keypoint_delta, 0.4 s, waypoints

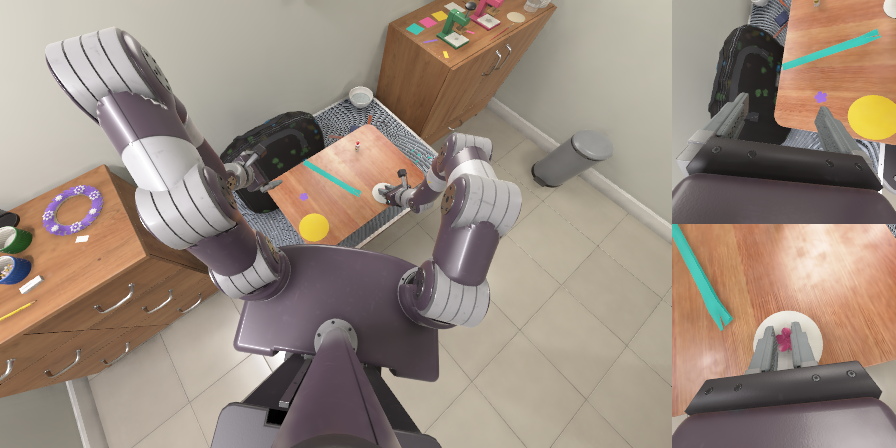R 202 832 478, -35 71 61, 87 0 50, 23. L -220 624 435, 26 73 63, 54 43 -72, 94. Camera 1102, 0 93 36, 100 0 0

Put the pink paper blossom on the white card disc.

R500497500496501496504501501 L500500500
